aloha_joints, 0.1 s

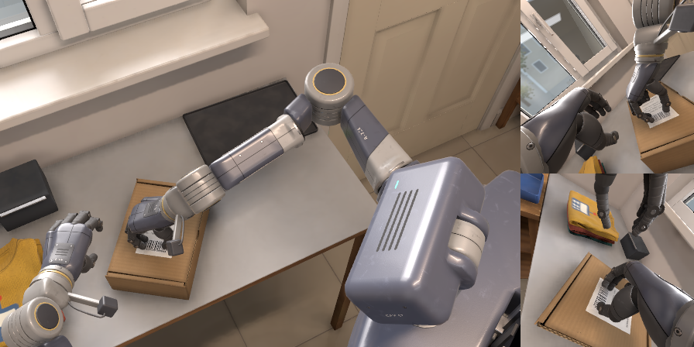R joints 19 94 -97 90 65 -57 53, 536 27 88, 0 0 -100, 89 46 0, 30, tips 15 24 124, 24 69 125, 6 69 125, -10 40 66, -22 39 60. L joints 47 63 -58 84 97 -60 -39, 584 120 182, 26 -43 -86, -45 74 -50, 40, tips 15 -19 124, 21 -74 125, 4 -74 125, -13 -75 122, -28 -76 109. Torso joints 472. Base. Camera 42 340 1142, 33 -46 -83, -81 -58 0
[0.824, 1.106, -1.017, 1.471, 1.690, -1.040, -0.686, 0.42, 0.015, -0.019, 0.124, 0.021, -0.074, 0.125, 0.004, -0.074, 0.125, -0.013, -0.075, 0.122, -0.028, -0.076, 0.109, 0.331, 1.635, -1.698, 1.562, 1.127, -0.998, 0.933, 0.31, 0.015, 0.024, 0.124, 0.024, 0.069, 0.125, 0.006, 0.069, 0.125, -0.010, 0.040, 0.066, -0.022, 0.039, 0.060, 0.472, 0.000, 0.000, 0.000]

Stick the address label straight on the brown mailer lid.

[0.824, 1.111, -1.015, 1.473, 1.690, -1.041, -0.680, 0.42, 0.015, -0.019, 0.124, 0.021, -0.074, 0.125, 0.004, -0.074, 0.125, -0.013, -0.075, 0.122, -0.028, -0.076, 0.109, 0.365, 1.683, -1.654, 1.606, 1.161, -1.028, 0.927, 0.41, 0.015, 0.019, 0.124, 0.024, 0.074, 0.125, 0.006, 0.074, 0.125, -0.010, 0.040, 0.066, -0.021, 0.039, 0.060, 0.470, 0.000, 0.000, 0.000]
